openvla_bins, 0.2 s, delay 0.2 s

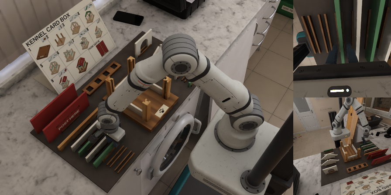R -140 185 1295, -1 59 81, -80 -49 35, 24. Base. Camera 1213, 0 -59 -81

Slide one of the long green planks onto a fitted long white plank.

128 129 129 128 128 128 56 128 128 128
